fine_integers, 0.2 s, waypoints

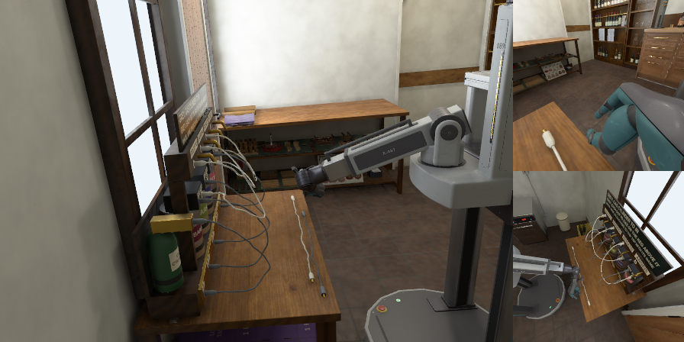R 499 -318 67, 26 -59 -76, -90 -44 3, 8, tips 15 28 121, 15 67 123, 6 37 87, -8 31 79, -18 32 71. Base. Camera 698 1319 798, 2 -94 -34, -100 1 -8
49858,-31764,6688,22442,-13716,7968,822,1470,2849,12145,1509,6672,12278,633,3670,8689,-839,3141,7851,-1821,3177,7064,0,0,0

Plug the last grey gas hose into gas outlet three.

49917,-31518,6753,22422,-13689,7979,835,1483,2829,12151,1504,6695,12277,633,3680,8707,-843,3179,7809,-1749,3221,7027,391,3639,18
